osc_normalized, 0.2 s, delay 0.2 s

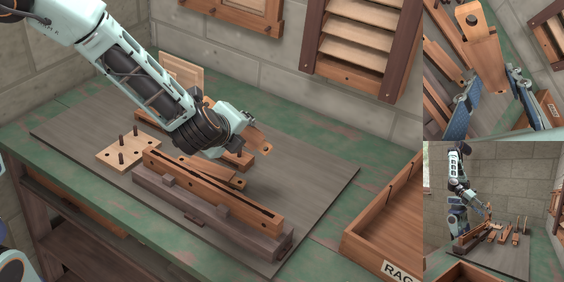R 355 -525 222, 81 -6 -58, 49 -48 73, 44. Base. Camera -476 -742 878, 74 25 -62, 33 -94 2

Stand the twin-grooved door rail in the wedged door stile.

[-0.035, 0.065, -0.005, 0.170, -0.043, -0.150, 0.50, 0.000, 0.000, 0.000]
